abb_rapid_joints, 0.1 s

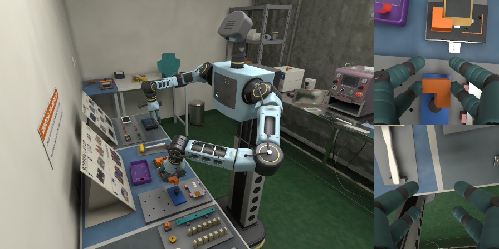R joints 34 66 -36 116 76 -102 138, 395 -310 145, -9 1 -100, -15 -99 0, 42, tips 19 -29 131, 19 29 131, -19 29 131, -19 -29 131. L joints 41 49 -53 103 77 -75 44, 460 145 89, 2 -42 -91, -100 -5 0, 28, tips 19 22 131, 19 -22 131, -19 -24 131, -19 24 131. Torso joints 786. Base. Camera 685 845 708, -36 -82 -45, -92 40 -1
T_ROB_R: MoveAbsJ [33.6,65.9,-36.5,115.7,75.8,-101.8,137.7], vmax, fine, tool0;
T_ROB_R: g_MoveTo 41.8;
T_ROB_R: Set_thumb [18.6,-29.0,130.7];
T_ROB_R: Set_index [18.6,29.0,130.8];
T_ROB_R: Set_middle [-18.6,29.2,131.0];
T_ROB_R: Set_ring [-18.6,-29.2,131.0];
T_ROB_L: MoveAbsJ [41.5,48.6,-53.3,102.8,77.4,-75.4,44.3], vmax, fine, tool0;
T_ROB_L: g_MoveTo 27.6;
T_ROB_L: Set_thumb [18.6,22.2,130.9];
T_ROB_L: Set_index [18.6,-21.7,131.2];
T_ROB_L: Set_middle [-18.6,-24.3,131.4];
T_ROB_L: Set_ring [-18.6,24.2,131.4];
Set_torso [786.4];
Set_base [0.0,0.0,0.0];

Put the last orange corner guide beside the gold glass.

T_ROB_R: g_MoveTo 42.1;
T_ROB_R: Set_thumb [18.6,-30.0,130.5];
T_ROB_R: Set_index [18.6,29.1,130.7];
T_ROB_R: Set_middle [-18.6,29.5,131.0];
T_ROB_R: Set_ring [-18.6,-29.6,130.9];
T_ROB_L: MoveAbsJ [45.7,42.3,-56.7,97.9,82.2,-84.0,23.5], vmax, fine, tool0;
T_ROB_L: g_MoveTo 27.9;
T_ROB_L: Set_thumb [18.6,22.3,130.9];
T_ROB_L: Set_index [18.6,-22.0,131.3];
T_ROB_L: Set_middle [-18.6,-11.8,127.9];
T_ROB_L: Set_ring [-18.6,11.7,127.9];
Set_base [-0.1,0.1,0.0];
